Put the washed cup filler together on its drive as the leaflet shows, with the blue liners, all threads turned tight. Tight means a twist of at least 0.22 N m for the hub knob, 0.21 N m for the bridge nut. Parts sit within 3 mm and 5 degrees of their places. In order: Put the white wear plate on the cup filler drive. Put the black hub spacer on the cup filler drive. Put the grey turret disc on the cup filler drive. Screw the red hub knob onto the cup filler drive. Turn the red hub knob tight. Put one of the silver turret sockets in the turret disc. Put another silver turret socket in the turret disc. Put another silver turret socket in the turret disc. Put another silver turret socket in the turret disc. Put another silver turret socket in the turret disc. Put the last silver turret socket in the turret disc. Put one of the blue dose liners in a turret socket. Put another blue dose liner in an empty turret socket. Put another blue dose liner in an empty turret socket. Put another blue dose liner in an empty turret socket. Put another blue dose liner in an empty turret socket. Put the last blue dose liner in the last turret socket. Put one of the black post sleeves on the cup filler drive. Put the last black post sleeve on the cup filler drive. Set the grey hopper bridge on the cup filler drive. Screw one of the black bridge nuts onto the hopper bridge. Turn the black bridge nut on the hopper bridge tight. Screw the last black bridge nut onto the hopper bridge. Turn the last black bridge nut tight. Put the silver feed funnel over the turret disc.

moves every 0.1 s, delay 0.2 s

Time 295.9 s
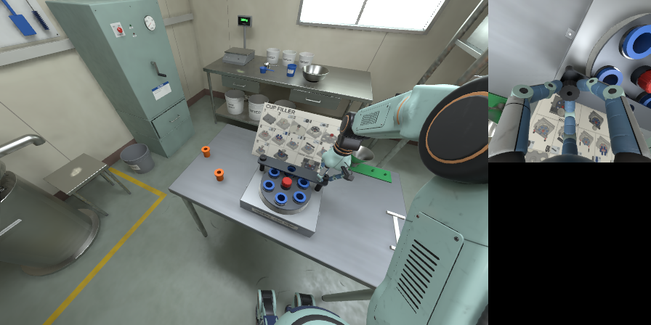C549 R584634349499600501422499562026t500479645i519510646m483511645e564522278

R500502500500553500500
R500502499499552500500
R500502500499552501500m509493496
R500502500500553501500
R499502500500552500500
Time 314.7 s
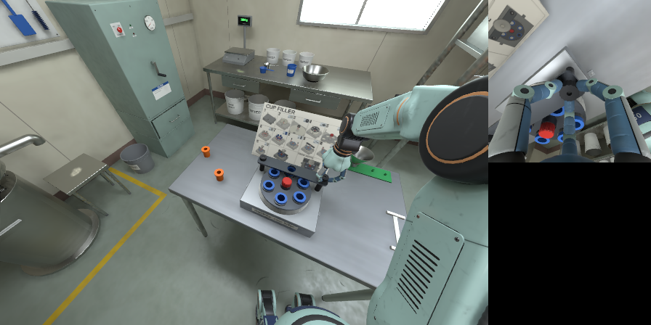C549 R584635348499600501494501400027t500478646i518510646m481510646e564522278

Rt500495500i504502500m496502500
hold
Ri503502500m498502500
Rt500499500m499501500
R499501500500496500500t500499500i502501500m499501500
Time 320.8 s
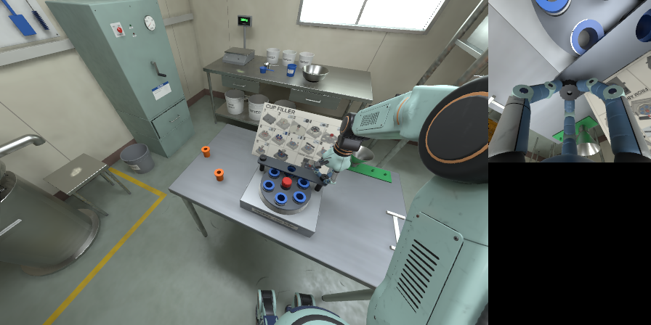C549 R584634348499600501531500595026t500478646i518510646m482510646e564523278

R499499500500556500500
R499499500499556500500
R500499500500555501500m509491495
R500499500500556501500
R500499500500556500500
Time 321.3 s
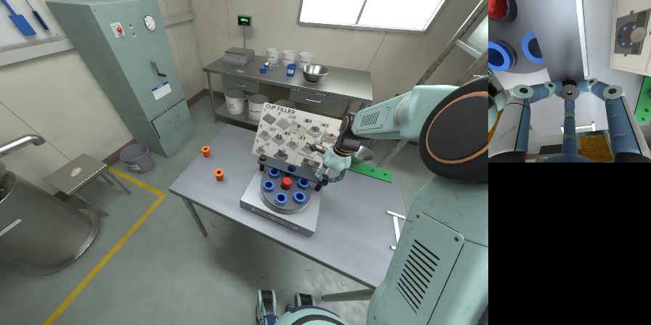C549 R584634348499600501595501531026t500478646i518510646m482510646e564522278

R499499500499556500500
R499499500499555500500
R500499500500555500500
R500499500500555500500
R500499500500555501500
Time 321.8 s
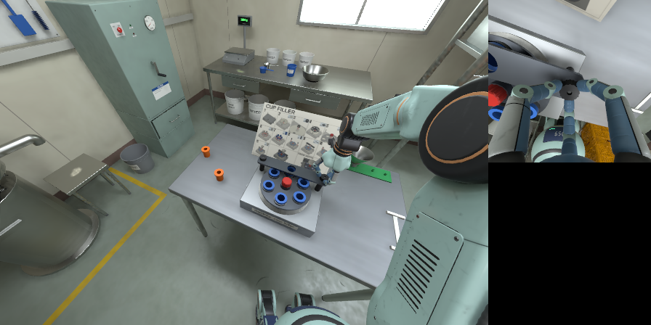C549 R584635348499600500575501434026t500478646i518511645m482510646e564523278

R500499500500552501500
R500499500500533500500
hold
hold
hold
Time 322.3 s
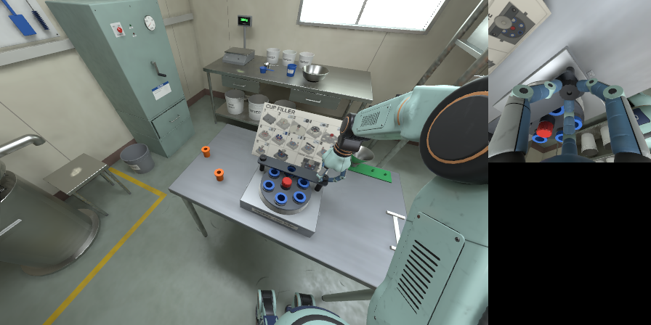C549 R584635348499600501495501400026t500478646i518510645m482510646e564522278

hold
hold
R500498500i491493495
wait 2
Rt500507497i493495496m507494496
Rt500502499i498498499m503498499
Rt500499500i501501500m499501500
Rt500497500i503502500m497501500
Rt500496500i503502500m497502500
R500500500
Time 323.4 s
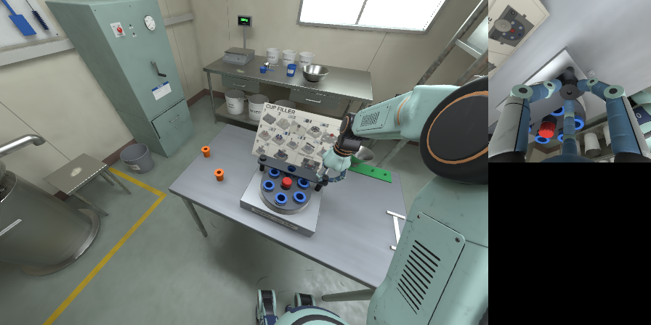C549 R584634348499600501494501400030t500476646i520511646m480511646e564522278

Ri502501500m497502500
Ri502501500
R500500500500497500500t500499501i502501501m498502501
R500500500500478500500i502501501
R500500500500457500500m499501500
R500500500500448500500t500499500
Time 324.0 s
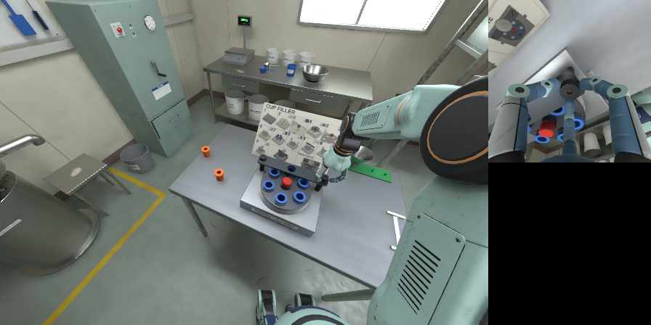C549 R584634348499600501496501400038t500473646i523513646m476513646e564522278

R500500500501446499500
R500500500501446499500
R500500500500447500500
R500500500500447500500
R500500500501446500500
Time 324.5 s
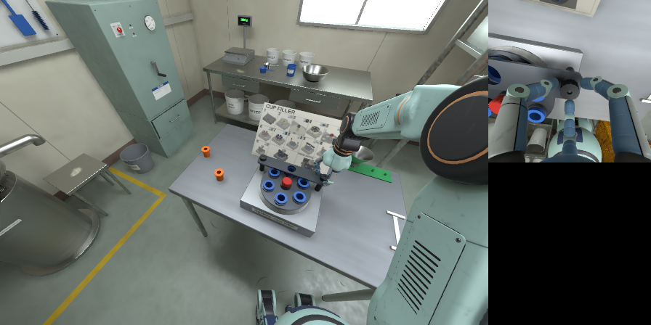C549 R584634348499600501577501436040t500471647i524514647m475514646e564522278

R500500500501446500500
R500500500500446500500
R500500500500446499500
R500500500500446499500
R500500500500446500500
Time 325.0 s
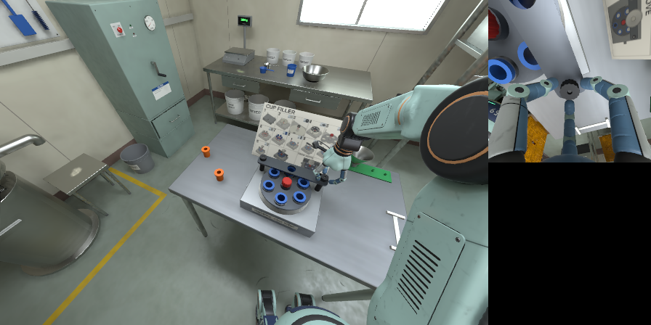C549 R584634348499600501592501539040t500471647i524514647m475514646e564522278

R500500500500447500500
R500500500501447500500
R500500500501446500500
R500500500500446500500
R500500500500446499500
